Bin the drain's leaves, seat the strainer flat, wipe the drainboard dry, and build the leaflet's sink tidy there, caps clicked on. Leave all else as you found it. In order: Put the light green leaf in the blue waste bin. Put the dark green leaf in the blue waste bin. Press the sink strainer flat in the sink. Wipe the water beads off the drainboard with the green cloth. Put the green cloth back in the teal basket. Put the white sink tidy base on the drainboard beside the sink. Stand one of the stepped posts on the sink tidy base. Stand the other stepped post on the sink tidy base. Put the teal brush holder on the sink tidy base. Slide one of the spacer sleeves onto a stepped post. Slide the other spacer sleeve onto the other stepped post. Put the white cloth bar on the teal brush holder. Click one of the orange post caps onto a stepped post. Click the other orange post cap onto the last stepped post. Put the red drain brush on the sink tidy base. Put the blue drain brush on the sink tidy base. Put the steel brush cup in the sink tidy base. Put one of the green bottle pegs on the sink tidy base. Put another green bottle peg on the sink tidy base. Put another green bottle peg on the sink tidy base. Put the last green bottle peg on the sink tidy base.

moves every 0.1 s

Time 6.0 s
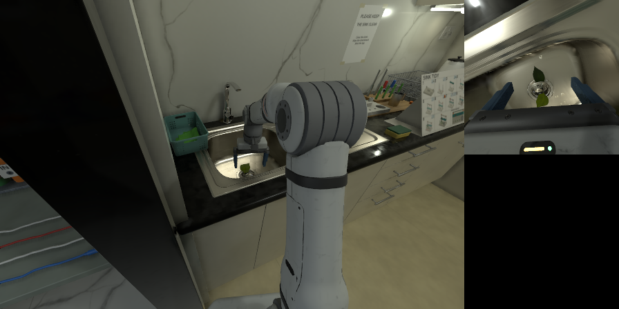C538 R518627393500600500400500491110e529529305

R500501499500500500460
R501503506499496500460
R503507518497490499460
R504511528496486499460
R504512531495484499462
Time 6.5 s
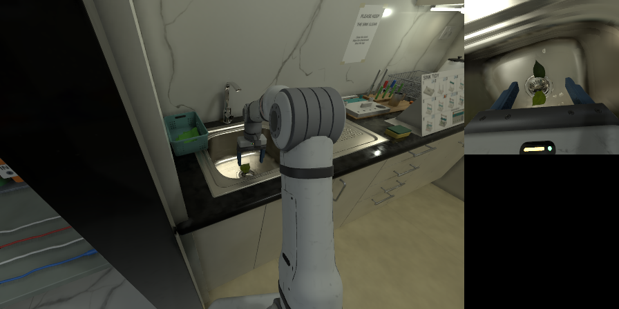C538 R520630402501600495403500476084e529533313

R505511529495484498500
R505512527496487498500
R504513526498492499500
R503513524
R502510516501499500500
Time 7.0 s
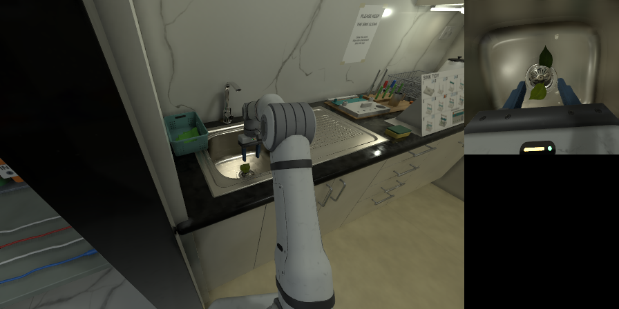C538 R522636416504599490408500460059e528546330

R501505506
hold
hold
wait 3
R499500498
hold
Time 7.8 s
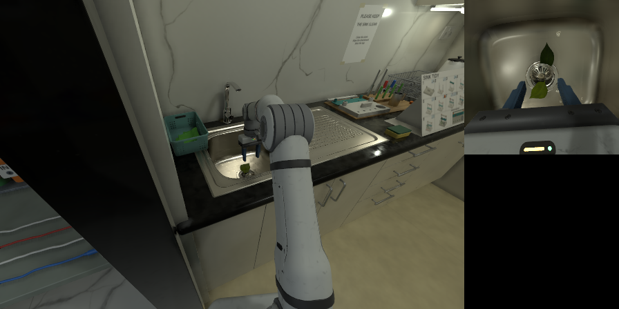C538 R522637417504599491408500460059e528547331

hold
R500502500500501500515
R498509508501506500500
R496518518502511501500
R494524525503514501500
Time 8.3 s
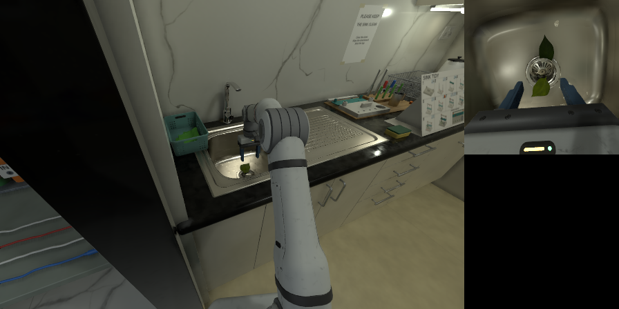C538 R521642423502600492404500470074e528550335

R495526527504516501500
R494526528504516501500
R495526528504516501500
R495526525504517501500
R495526521504516501500
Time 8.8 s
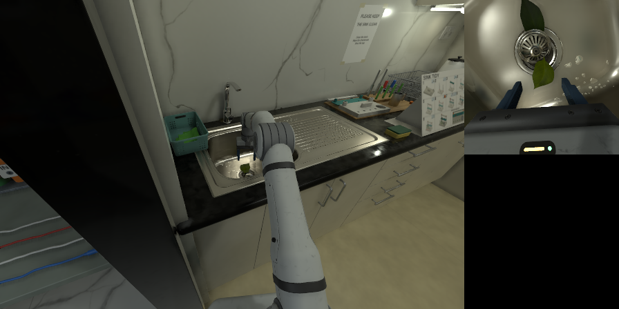C538 R518656438499600498400499501074e527565346

R497529515503510501500
R498531508
R499526502
R499519499
R500514498
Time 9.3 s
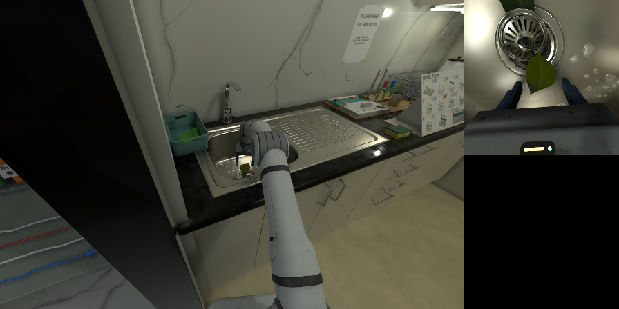C538 R517669442499600500400499507074e526575352

R500512498
R500507498
hold
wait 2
R500503498500500499460
R500502498500500499460
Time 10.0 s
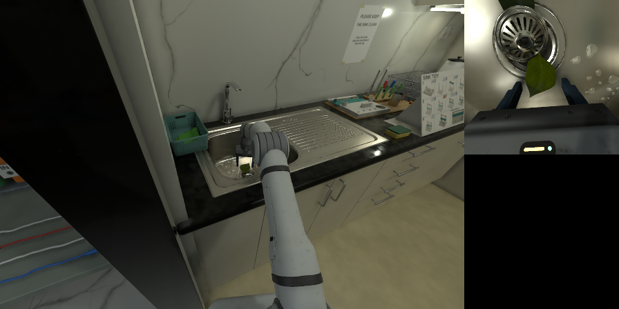C538 R518671442498600500400498507075e526575352

R500502498500500499460
hold
hold
hold
R501502498499500499460
